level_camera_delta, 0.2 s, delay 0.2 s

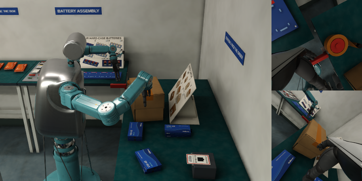R 53 833 1552, 6 100 5, 15 -6 99, 96, tips 16 -12 123, 21 106 124, 5 106 125. L -148 950 2193, 25 33 -91, 6 -94 -33, 96, tips 15 12 123, 21 -106 124, 4 -107 125. Base. Camera 1066, -1 45 90, 100 1 0

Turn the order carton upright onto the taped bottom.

R512512498541472468500t500500500i500501500m500500500 L505486484502547462500t500500500i500500500m500500500 B500500500
